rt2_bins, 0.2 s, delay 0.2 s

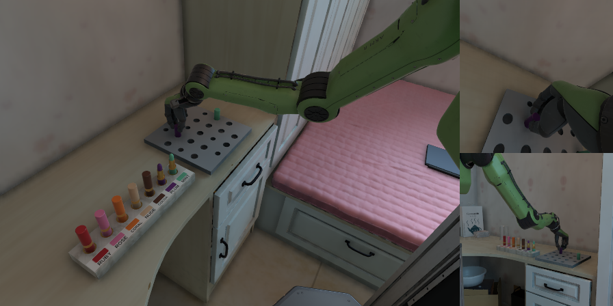R 582 -425 53, 0 0 -100, 74 -67 0, 12, tips 15 33 124, 23 60 125, 6 61 125, -10 41 65. Camera 370 276 601, 5 -74 -67, -99 -12 6

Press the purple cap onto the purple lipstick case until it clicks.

0 128 128 136 128 128 126 255 128 128 128 128 127 128 128 128 128 128 128 127
